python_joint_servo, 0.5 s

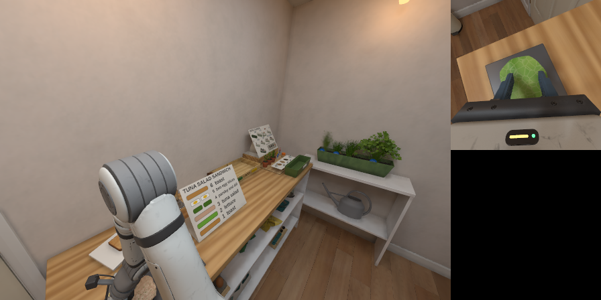R joints -5 21 140 90 34 31, 439 160 939, 21 58 -79, 94 -35 0, 47. Torso joints 526. Base. Camera -13 82 1597, 63 -69 -35, -74 -67 0
arm.servo_j([-0.091, 0.374, 2.449, 1.575, 0.591, 0.540])
arm.gripper.move(0.047)
torso.move(0.526)
base.move(0.000, 0.000, 0.000)

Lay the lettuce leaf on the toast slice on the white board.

arm.servo_j([-0.118, 0.387, 2.457, 1.630, 0.584, 0.503])
